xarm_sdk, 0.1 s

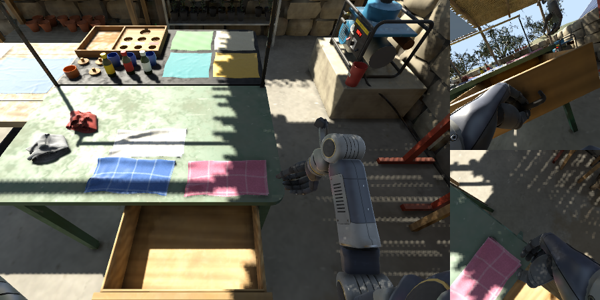R 470 -185 887, 12 74 -66, 13 -67 -73, 23, tips 15 28 124, 21 66 125, 4 66 125, -12 66 122, -27 68 109. L 119 104 689, 45 -31 -84, -88 0 -47, 0, tips 16 -47 122, 22 -56 124, 5 -47 124, -12 -48 120, -27 -56 108. Base. Head 0 52. Camera 107 0 1495, 62 0 -79, 0 -100 0
right.set_servo_cartesian([470.1, -184.6, 886.9, -132.0, -10.0, -0.2])
right.set_gripper_position(200)
right.move_thumb(15.2, 28.2, 124.3)
right.move_index(21.2, 65.7, 125.5)
right.move_middle(4.3, 65.9, 125.4)
right.move_ring(-12.3, 65.9, 121.6)
right.move_little(-27.5, 68.0, 109.1)
left.set_servo_cartesian([119.4, 104.3, 688.6, -150.9, -15.9, -98.6])
left.set_gripper_position(0)
left.move_thumb(15.9, -47.4, 122.0)
left.move_index(21.8, -56.5, 124.4)
left.move_middle(4.8, -47.4, 124.2)
left.move_ring(-11.8, -47.7, 120.0)
left.move_little(-26.8, -56.4, 108.3)
base.move(0.0, 0.0, 0.0)
head.move(0.0, 52.0)

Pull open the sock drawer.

right.set_servo_cartesian([469.8, -184.9, 886.9, -132.0, -10.0, -0.2])
right.set_gripper_position(199)
right.move_thumb(15.2, 27.9, 124.3)
right.move_index(21.3, 65.7, 125.5)
right.move_middle(3.7, 65.8, 125.2)
right.move_ring(-12.3, 66.1, 121.7)
right.move_little(-27.9, 67.6, 109.5)
left.set_servo_cartesian([113.2, 104.3, 690.4, -150.9, -15.8, -98.7])
left.move_thumb(17.0, -68.5, 111.0)
left.move_index(19.9, -39.5, 116.4)
left.move_middle(5.0, -43.1, 121.8)
left.move_ring(-11.4, -46.6, 119.1)
left.move_little(-26.6, -55.3, 108.0)
